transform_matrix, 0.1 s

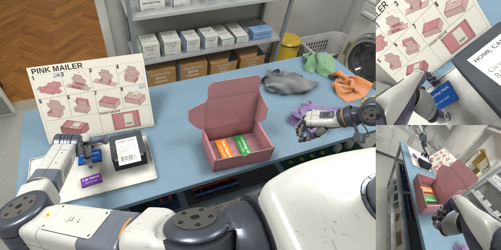R 445 -247 142, 10 14 -98, 60 78 17, 0, tips 15 41 124, 24 50 125, 6 50 125, -10 41 60, -22 40 55. L 619 493 19, 0 0 -100, -100 -4 0, 74, tips 15 -1 125, 24 -91 125, 6 -90 125, -10 -40 66, -21 -39 59. Base. Camera -34 267 833, 66 -15 -74, -21 -98 1
right matrix: -0.792 0.601 0.104 0.445 0.610 0.780 0.138 -0.247 0.002 0.173 -0.985 0.142; gripper: 0.000; thumb: 0.015 0.041 0.124; index: 0.024 0.050 0.125; middle: 0.006 0.050 0.125; ring: -0.010 0.041 0.060; little: -0.022 0.040 0.055
left matrix: 0.042 -0.999 0.005 0.619 -0.999 -0.042 0.003 0.493 -0.002 -0.005 -1.000 0.019; gripper: 0.074; thumb: 0.015 -0.001 0.125; index: 0.024 -0.091 0.125; middle: 0.006 -0.090 0.125; ring: -0.010 -0.040 0.066; little: -0.021 -0.039 0.059
base: 0.000 0.000 0.000

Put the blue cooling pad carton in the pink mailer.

right matrix: -0.792 0.602 0.102 0.447 0.610 0.780 0.138 -0.247 0.003 0.172 -0.985 0.141; thumb: 0.016 0.044 0.123; index: 0.023 0.048 0.125; middle: 0.006 0.049 0.124; ring: -0.010 0.041 0.059; little: -0.021 0.041 0.054
left matrix: 0.042 -0.999 -0.002 0.620 -0.999 -0.042 0.002 0.493 -0.002 0.001 -1.000 0.017; gripper: 0.076; thumb: 0.015 -0.002 0.125; index: 0.024 -0.093 0.126; middle: 0.006 -0.094 0.126; ring: -0.010 -0.041 0.066; little: -0.022 -0.039 0.060
